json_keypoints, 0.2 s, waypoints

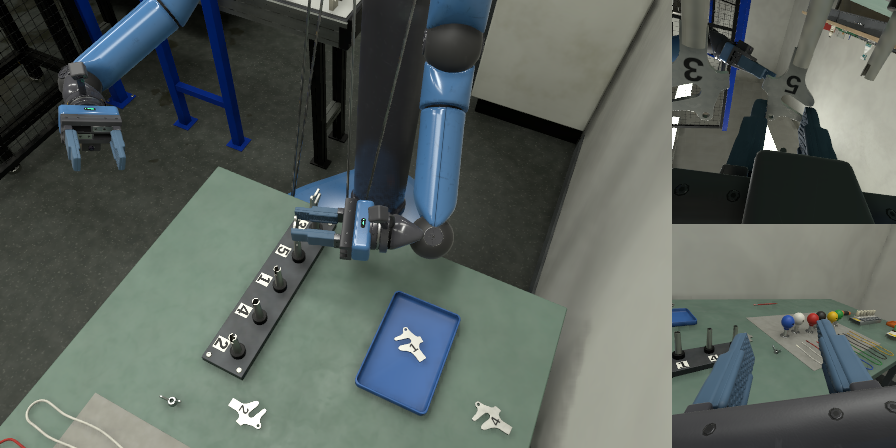R 584 -143 217, 48 87 6, 80 -47 37, 57. L 442 163 129, 49 -87 0, 86 49 -10, 31. Base. Camera 827 521 869, -47 -34 -82, -59 80 0
{"right": {"points": [525.7, -247.7, 209.5, 552.9, -124.9, 202.1, 614.6, -161.0, 231.0]}, "left": {"points": [382.2, 267.6, 129.3, 463.7, 175.9, 126.1, 419.5, 150.8, 131.3]}, "base": [0.0, 0.0, 0.000]}

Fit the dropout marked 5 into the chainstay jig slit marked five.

{"right": {"points": [525.6, -248.2, 210.4, 551.8, -125.2, 202.8, 613.8, -160.8, 231.6]}, "left": {"points": [382.5, 267.8, 127.9, 450.3, 168.2, 125.7, 432.9, 158.4, 127.7]}, "base": [0.1, -0.1, 0.000]}
